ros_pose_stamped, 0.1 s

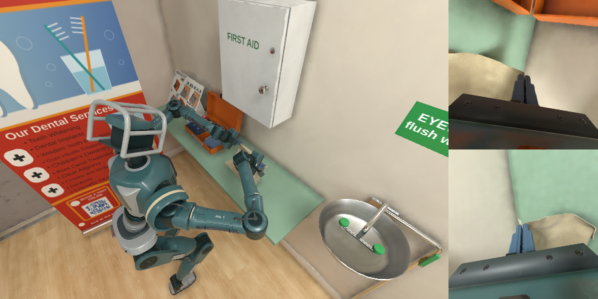R 561 -198 120, 70 0 -71, -70 -14 -70, 2. L 578 16 127, 70 1 -71, 71 0 70, 2. Base. Camera -4 -684 935, 41 60 -69, 81 -59 -4
right_pose: {position: {x: 0.5611, y: -0.1979, z: 0.1199}, orientation: {x: -0.698, y: 0.606, z: -0.289, w: 0.249}}
right_gripper: {position: 0.0018}
left_pose: {position: {x: 0.5780, y: 0.0157, z: 0.1270}, orientation: {x: 0.652, y: 0.656, z: 0.272, w: 0.265}}
left_gripper: {position: 0.0017}
base: {forward: 0.0000, left: 0.0000, turn_left: 0.000}

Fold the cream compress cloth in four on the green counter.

right_pose: {position: {x: 0.5776, y: -0.1979, z: 0.1136}, orientation: {x: -0.698, y: 0.606, z: -0.289, w: 0.250}}
right_gripper: {position: 0.0000}
left_pose: {position: {x: 0.5955, y: 0.0159, z: 0.1192}, orientation: {x: 0.653, y: 0.655, z: 0.273, w: 0.267}}
left_gripper: {position: 0.0002}
base: {forward: -0.0001, left: 0.0001, turn_left: 0.000}
